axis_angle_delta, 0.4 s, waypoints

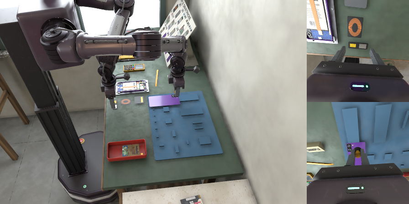R 534 -162 71, 0 0 -100, -15 -99 0, 16. L 216 -89 35, 0 0 -100, -16 -99 0, 75. Base. Camera 209 -1009 947, 16 67 -72, 97 -26 -2

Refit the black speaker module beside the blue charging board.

right position: 0.1 0.1 0.0; rotation: -0.63 0.78 0.06 0.1; gripper: 0.0
left position: 0.0 -0.1 -0.1; rotation: -0.98 -0.15 -0.13 0.2
base: 0.0 0.0 0.0
